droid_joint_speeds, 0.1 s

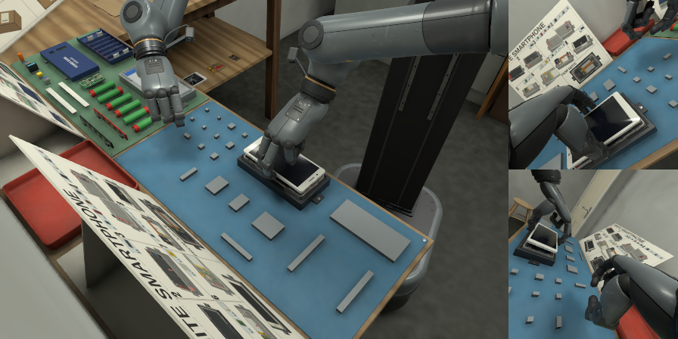R joints 0 77 -42 80 -10 38 62, 484 -407 70, 24 24 -94, 66 67 34, 6, tips 17 31 107, 25 62 109, 6 44 75, -13 40 67. L joints 75 6 -94 78 -146 64 -89, 446 -181 49, 2 0 -100, -97 25 -2, 69, tips 16 -3 124, 27 -88 125, 6 -88 125, -13 -42 57. Torso joints 753. Camera 934 34 604, -58 -33 -74, -49 87 -1

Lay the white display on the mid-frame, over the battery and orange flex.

[0.00, 0.00, 0.00, 0.00, 0.00, 0.00, 0.00, 0.94, 0.000, 0.000, 0.000, 0.000, 0.000, 0.000, 0.000, 0.000, 0.000, 0.000, 0.000, 0.000, -0.05, -0.05, -0.04, -0.07, -0.04, -0.04, 0.03, 0.44, 0.000, 0.000, 0.000, 0.000, 0.000, 0.000, 0.000, 0.000, 0.000, 0.000, 0.000, 0.000, 0.000]
